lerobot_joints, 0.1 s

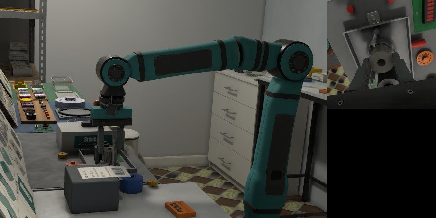R joints -5 -11 110 0 81 89, 544 46 62, 0 0 -100, 99 11 0, 40. Base. Camera 708 1407 465, -22 -95 -20, -98 21 6
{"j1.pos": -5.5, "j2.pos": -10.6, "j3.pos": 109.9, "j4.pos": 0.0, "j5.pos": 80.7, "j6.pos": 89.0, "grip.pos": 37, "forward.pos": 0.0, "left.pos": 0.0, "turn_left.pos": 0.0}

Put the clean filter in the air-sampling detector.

{"j1.pos": -5.5, "j2.pos": -10.5, "j3.pos": 110.6, "j4.pos": 0.0, "j5.pos": 79.9, "j6.pos": 89.0, "grip.pos": 1, "forward.pos": 0.0, "left.pos": 0.0, "turn_left.pos": 0.0}
